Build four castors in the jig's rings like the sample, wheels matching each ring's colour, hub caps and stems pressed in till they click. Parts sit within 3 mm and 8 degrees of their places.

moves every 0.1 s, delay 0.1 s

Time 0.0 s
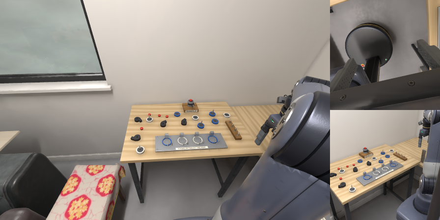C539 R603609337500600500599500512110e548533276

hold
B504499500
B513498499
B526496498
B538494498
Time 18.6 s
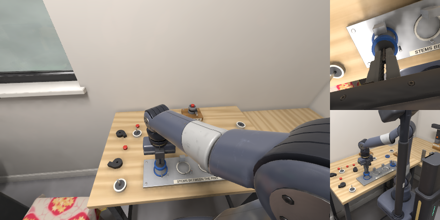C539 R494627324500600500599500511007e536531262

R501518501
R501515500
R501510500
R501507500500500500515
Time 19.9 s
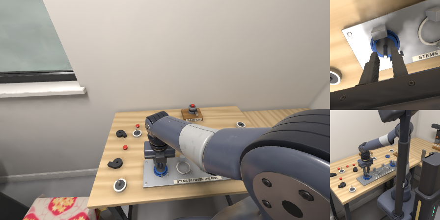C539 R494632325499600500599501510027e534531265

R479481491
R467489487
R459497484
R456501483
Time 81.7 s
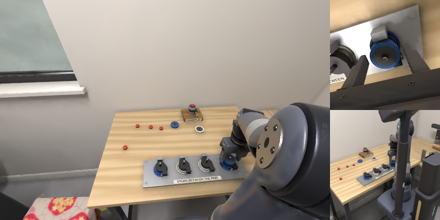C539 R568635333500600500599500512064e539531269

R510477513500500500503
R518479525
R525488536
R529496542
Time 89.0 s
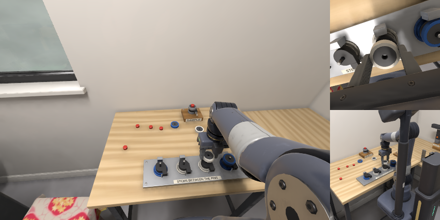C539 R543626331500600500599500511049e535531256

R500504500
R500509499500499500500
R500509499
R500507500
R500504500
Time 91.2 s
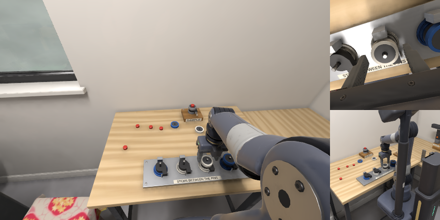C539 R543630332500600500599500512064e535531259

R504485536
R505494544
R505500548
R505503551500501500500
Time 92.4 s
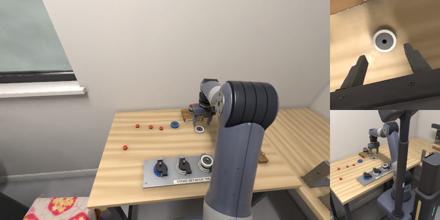C539 R547634386500600499599500511067e540543307

R501509502
hold
hold
hold
hold
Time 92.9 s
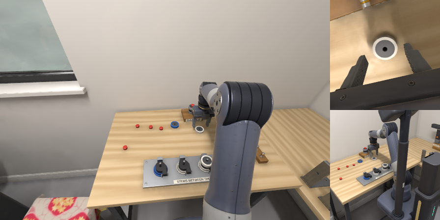C539 R547637387500600500599500511067e540545311

hold
R500499498
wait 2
R500500499
hold
R500501499
R500508499
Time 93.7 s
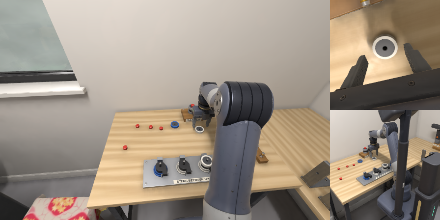C539 R547637387500600500599500511067e540545310

R500516500
R500518500
R500516500
R500510499
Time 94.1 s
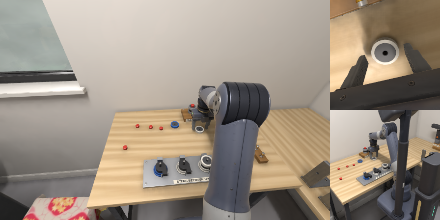C539 R547643387500600500599500511067e540546312

hold
hold
R501499499501500500460
R501499499500500500460
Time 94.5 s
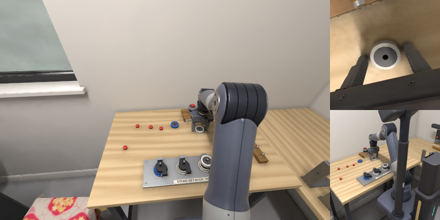C539 R547646387500600500599500511067e540547314

R500499500500500500460
R500499500500500500460
R500499499500500500490
R500499499500500500490
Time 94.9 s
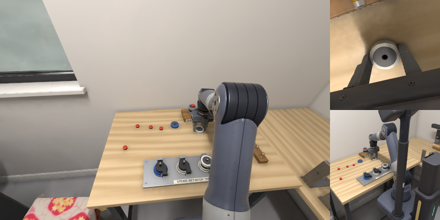C539 R547646387500600500599500511049e540547313

R500498499500500500490
R499492497
R497485493
R491482481
R485482469
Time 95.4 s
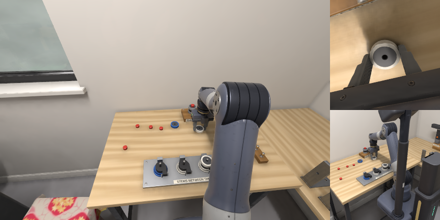C539 R546642386500600500599500511049e540545311

R481483461
R479483457
R477484455
R477484454
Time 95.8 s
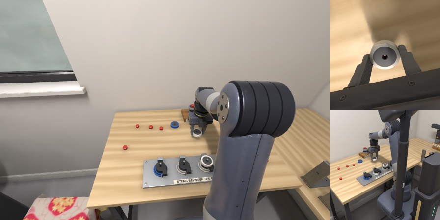C539 R539635370500600500599500511049e537537296

R477484454
R477484455
R478485455
R478486455
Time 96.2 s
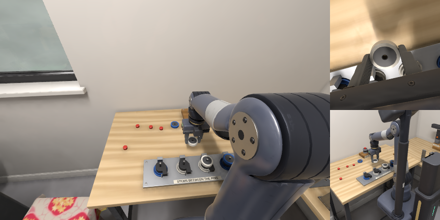C539 R529629350500600500599500511049e535532275

R479489458
R482494464
R487501474
R492506485500499501500
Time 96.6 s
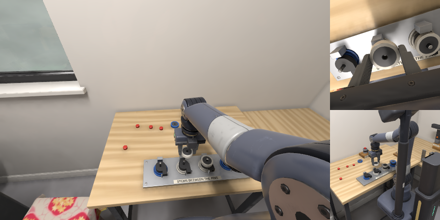C539 R521624332500600500599500511049e537531257

R496506494
hold
hold
hold
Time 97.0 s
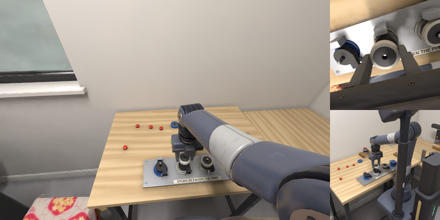C539 R518626328500600500599500512049e538531255

hold
hold
hold
R501500501
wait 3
R500504500
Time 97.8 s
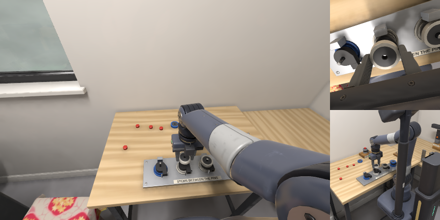C539 R519626328499600500599500512049e538531255

R500509499
R501510499
R501508499
hold
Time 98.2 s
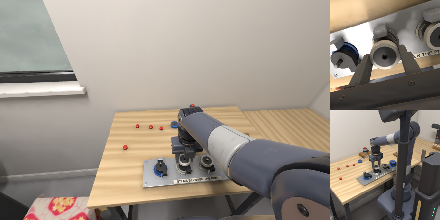C539 R519629328499600500599500512049e537531256

hold
R500501500
R500498500
R501497499
hold
R501501499
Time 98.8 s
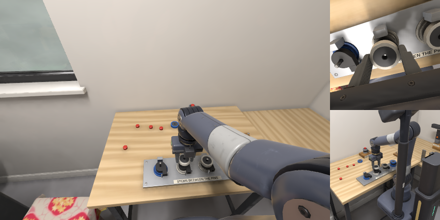C539 R519629328500600500599500512049e537531256

R500503500
R500504500
R501504500
hold
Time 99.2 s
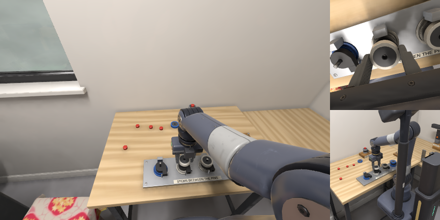C539 R519630328500600500599500512049e537531256

R500500500
hold
hold
R501505499
R501510499
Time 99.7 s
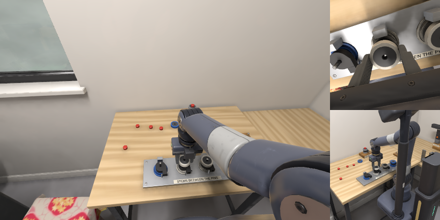C539 R519630328500600500599500512049e537531257

R501511499
R500509499500500500515
R500505499
hold
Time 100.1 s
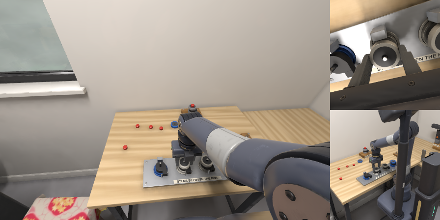C539 R519635327500600500599500512049e537531259

hold
hold
hold
R501492501
R500483504
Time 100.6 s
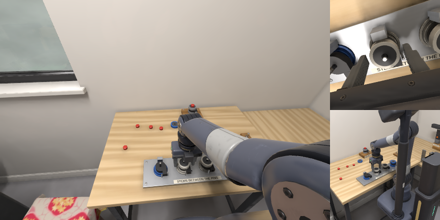C539 R519635327500600500599500512064e537531259

R499477513500500500503
R498476524
R498484536
R497494545
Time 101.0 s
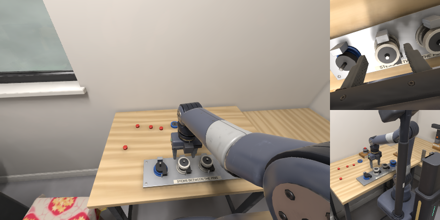C539 R518626333500600501599500512067e536531260

R496501550
R496503551500501500500
R497503551
R497503551
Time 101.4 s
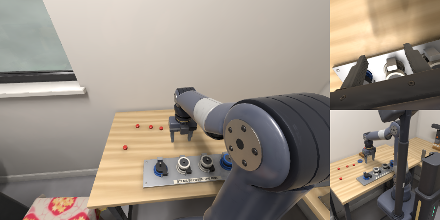C539 R516625354500600500599500512067e532532279

R496504551
R496504551
R497505549
R497508547
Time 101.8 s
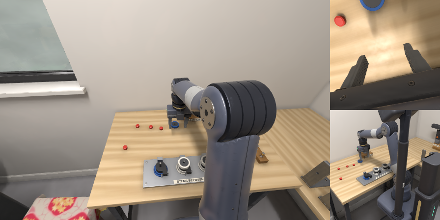C539 R514627376500600499599500511067e529539299

R497514541
R498519533
R499519520
R500516508
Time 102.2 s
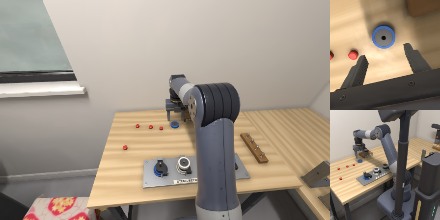C539 R512633394500600499599500511067e526549316

R500509501
hold
hold
hold
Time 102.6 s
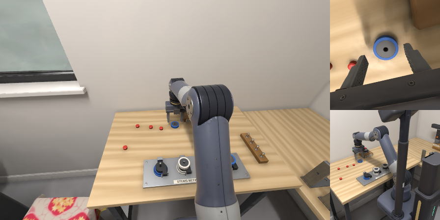C539 R512637397500600500599500511067e526551318

hold
hold
R501499498
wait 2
R500499499
hold
R500500499
R501507499
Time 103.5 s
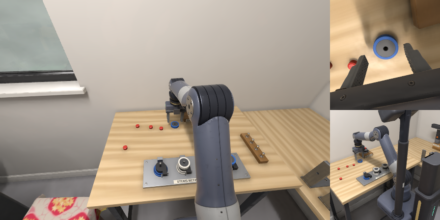C539 R512637396500600500599500511067e526551318

R502515499
R502519499
R501517499
R500509500
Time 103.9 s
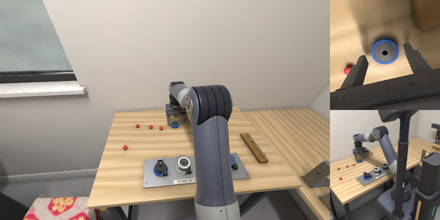C539 R512643396500600500599500511067e526552320

hold
hold
R501499499500500500460
R501499499500500500460
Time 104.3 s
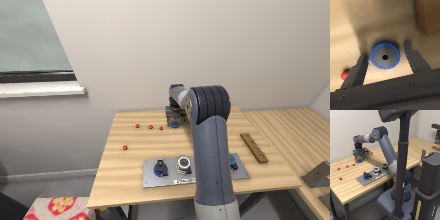C539 R512645396500600500599500511067e525553321

R501499499500500500460
R500499499500500500460
R500499499500500500490
R500499499500500500490
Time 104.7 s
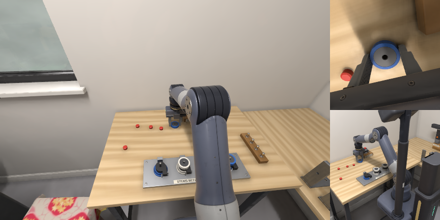C539 R512645396500600500599500511049e525553321

R501498499500500500490
R500492497
R499486493
R495483481
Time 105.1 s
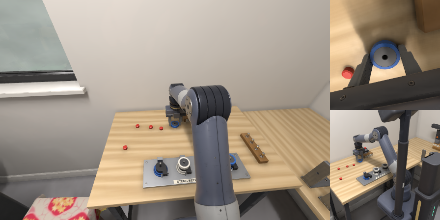C539 R512643396500600500599500511049e525552320

R492483468
R490484459
R488486455
R487487454
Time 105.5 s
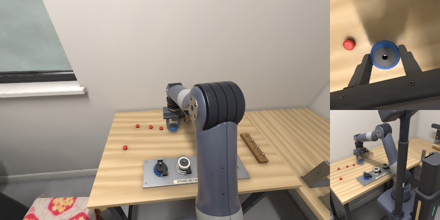C539 R508637381500600500599500511049e525544309

R487487453
R488486452
R488486452
R488487453
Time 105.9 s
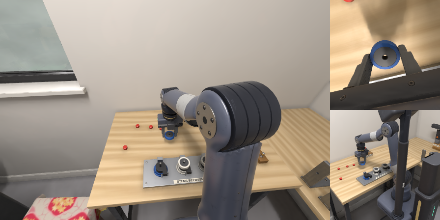C539 R503631361500600500599500511049e526536291

R487487453
R487487453
R488488454
R489491458
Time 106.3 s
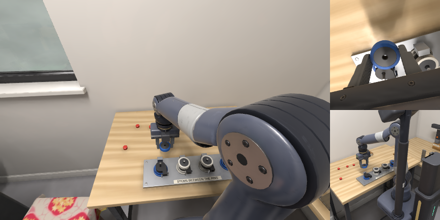C539 R498626340500600500599500511049e530532274

R490495463
R493501473
R496505484
R498504493
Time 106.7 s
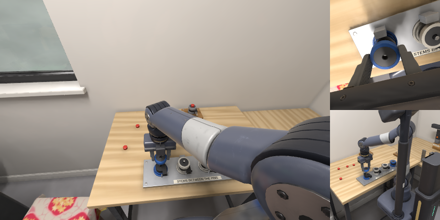C539 R494625326500600500599500511049e535531263

R500502498500499500500
hold
hold
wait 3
R500500501
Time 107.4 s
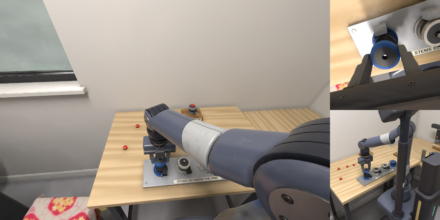C539 R494626325500600500599500512049e536531262

hold
hold
hold
R501504500
R501508500
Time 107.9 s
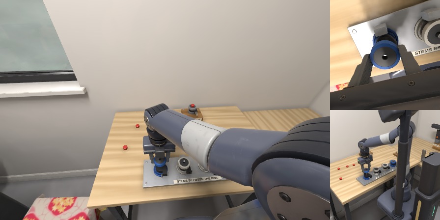C539 R494626325500600500599500512049e536531262

R501509500
R501507500
R501504500
hold
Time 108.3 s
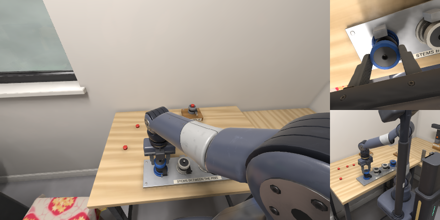C539 R494629325500600500599500512049e535531264

hold
R501500500
R501498500
R501497499
R501497499
R500500499
R500502500
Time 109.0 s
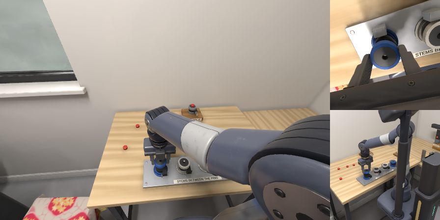C539 R494628325500600500599500512049e535531263

R501504500
R501504500
hold
hold
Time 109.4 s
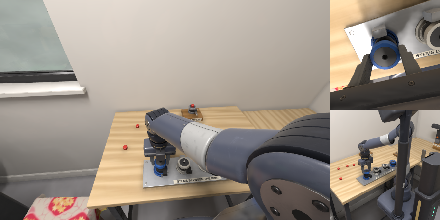C539 R494630325500600500599500512049e535531264

hold
R501505499
R501510499
R501511499
R501509499500500500515
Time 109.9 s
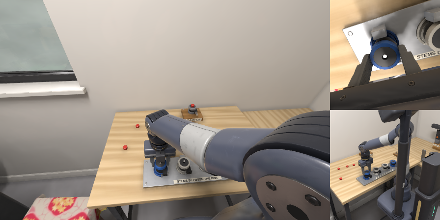C539 R494632325500600500599500512049e534531265

R500505500
hold
hold
hold
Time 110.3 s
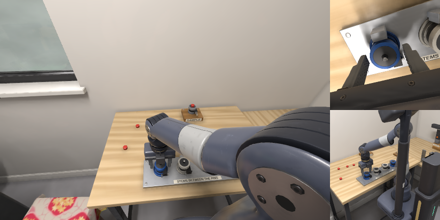C539 R494635325500600500599500512064e533531266

hold
R500492500
R498483502500500500474
R491477507
R481477513
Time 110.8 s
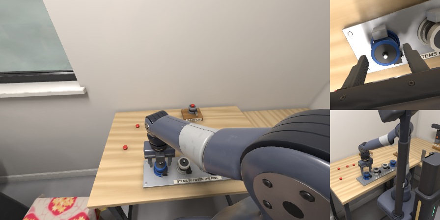C539 R494631325500600500599500512063e534531265

R471485519
R464494524
R461500527
R459503528
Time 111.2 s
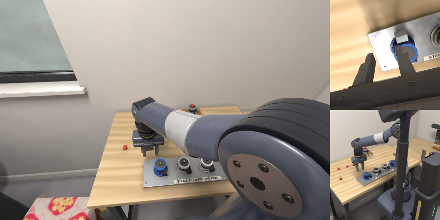C539 R482624333500600500599500512038e528531272

R459504528500501501500
R459504527
R460506526
R462509525
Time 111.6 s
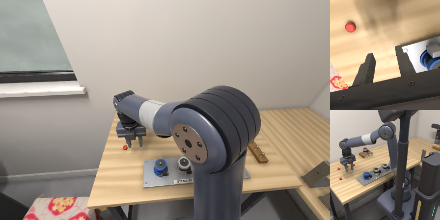C539 R463626344500600499599500511038e515536286

R469516521
R477521516
R487521509
R496517503
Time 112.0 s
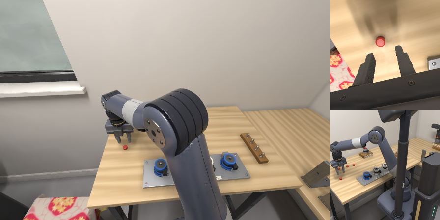C539 R449633353500600499599500511038e503544297

R500509500501500500500
hold
hold
hold
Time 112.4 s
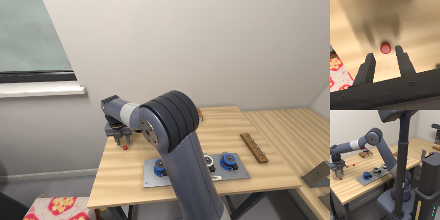C539 R447637354500600500599500511038e501546298

hold
hold
R502499499
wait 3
R501507499
R502515499
